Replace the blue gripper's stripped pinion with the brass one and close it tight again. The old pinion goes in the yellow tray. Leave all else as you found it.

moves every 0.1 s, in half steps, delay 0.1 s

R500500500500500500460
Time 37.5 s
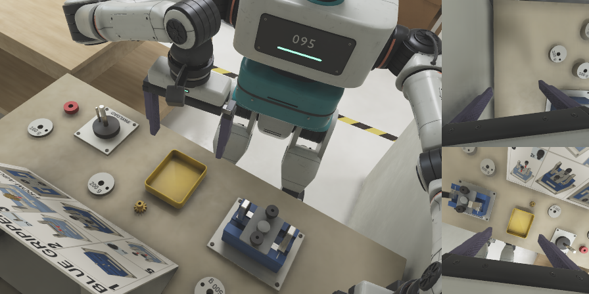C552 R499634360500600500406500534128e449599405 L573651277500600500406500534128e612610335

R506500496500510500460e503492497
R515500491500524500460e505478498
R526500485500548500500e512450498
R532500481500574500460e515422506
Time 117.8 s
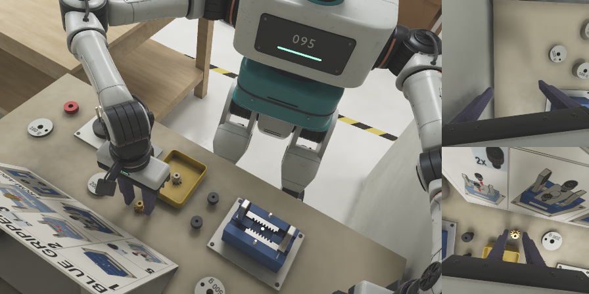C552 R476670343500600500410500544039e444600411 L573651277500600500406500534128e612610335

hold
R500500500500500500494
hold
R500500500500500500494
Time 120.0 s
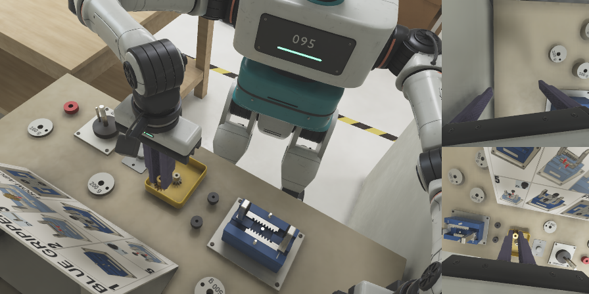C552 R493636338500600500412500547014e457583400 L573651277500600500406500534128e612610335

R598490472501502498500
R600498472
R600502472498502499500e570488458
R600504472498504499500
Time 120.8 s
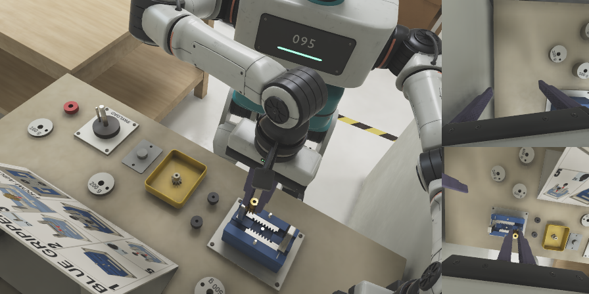C552 R535639327500600500413499550014e488583383 L573651277500600500406500534128e612610335

R518560494
R503544499
R500526500
R500510500
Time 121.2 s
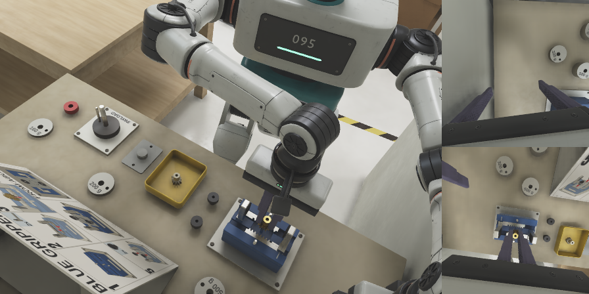C552 R539650326500600500413500550014e488588381 L573651277500600500406500534128e612610335

hold
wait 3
R500502500
R500504500
R499506502502502501500
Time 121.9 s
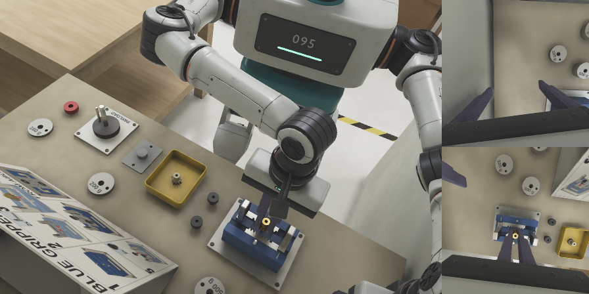C552 R539651326500600500413500550014e488588381 L573651277500600500406500534128e612610335

R499508502
R500510500
R500508500
R500508500
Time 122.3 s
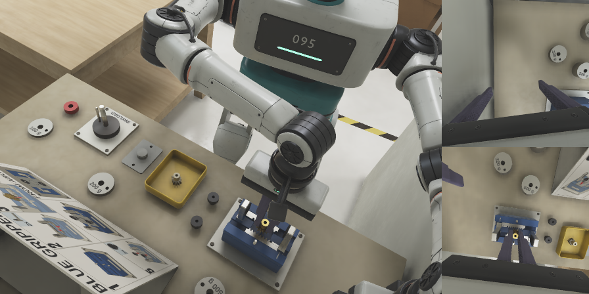C552 R539653326500600500414499551014e488589381 L573651277500600500406500534128e612610335

R500508500
R500510500
R500510500
R500508500
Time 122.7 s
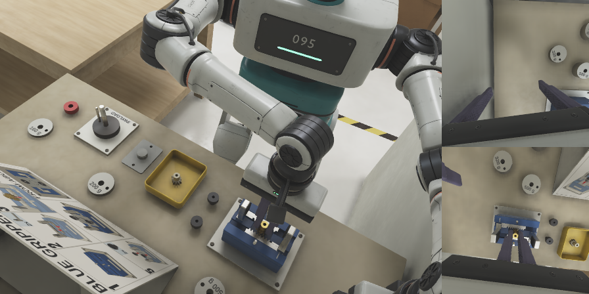C552 R539655326500600500414500551014e488590381 L573651277500600500406500534128e612610335

R500508500
R500510500
R500510500
R500506500
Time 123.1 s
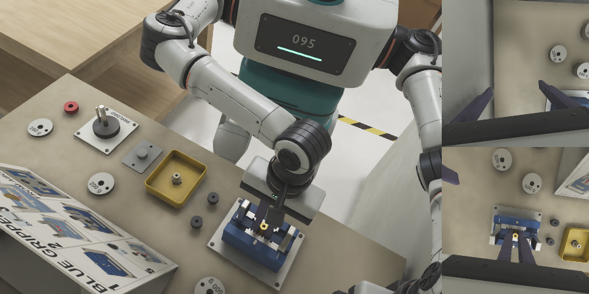C552 R539657326500600500414499551014e488591380 L573651277500600500406500534128e612610335

R500502500
hold
hold
R500502500500500500514
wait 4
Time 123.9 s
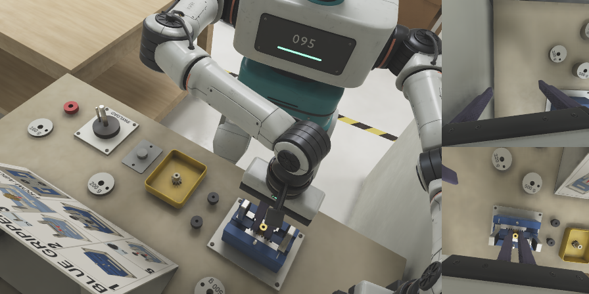C552 R539657326499600500414499551028e488591380 L573651277500600500406500534128e612611335

hold
R500494500
R500482500
R500460500
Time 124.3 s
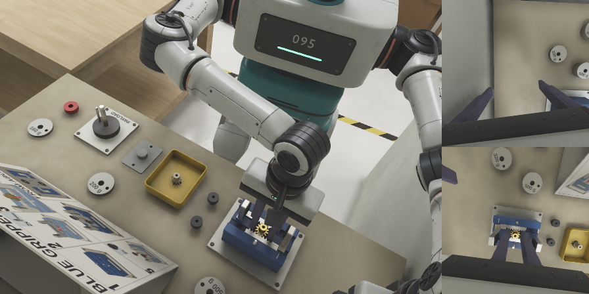C552 R539657326500600500414499551028e488591381 L573651277500600500406500534128e612610335

R500436500
R497428501500500500514
R493434506
R477450519
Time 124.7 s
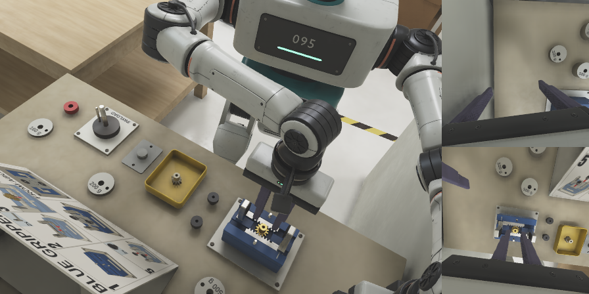C552 R539643327500600500414500551032e489584382 L573651277500600500406500534128e612610335

R454470537
R433488552e418486540
R423496561e410490549
R419500564
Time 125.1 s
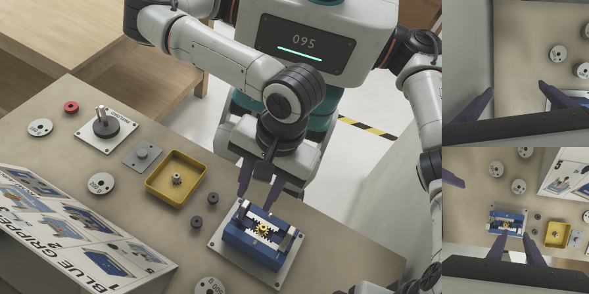C552 R525637337500600499414500551042e473581390 L573651277500600500406500534128e612610335

R418502566
R418500566
R418500566
R417500565
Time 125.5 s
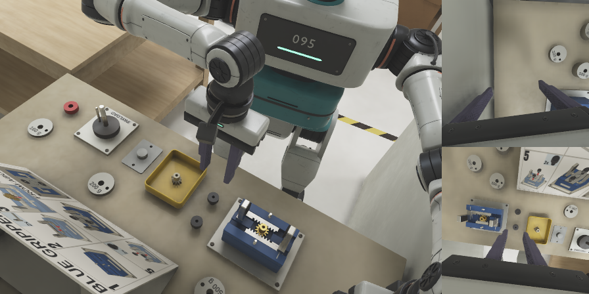C552 R507637351500600499414500551042e455583403 L573651277500600500406500534128e612610335

R417500565e437510578
R418504566e445512581
R418510566e450518583
R422520563
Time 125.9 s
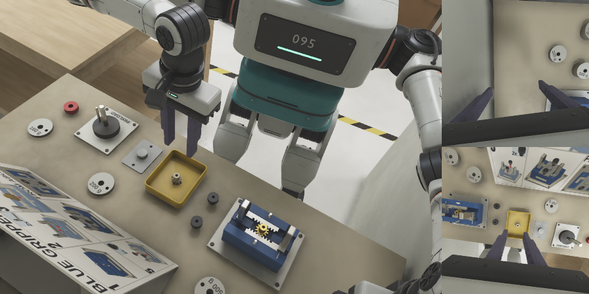C552 R491638363500600499414500551042e441586421 L573651277500600500406500534128e612611335

R425534560
R435554553
R448572541
R464578528
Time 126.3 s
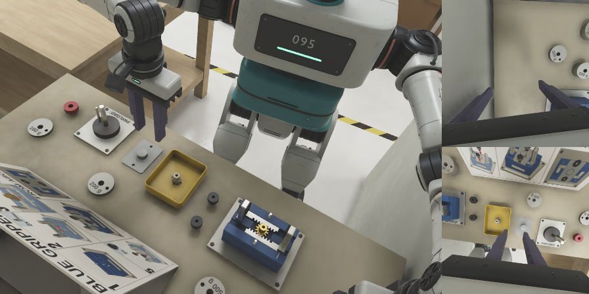C552 R476647375500600500414500551042e434595438 L573651277500600500406500534128e612611335

R480572516
R491556505
R497534501e498506506
R500516500500502500500e499500502
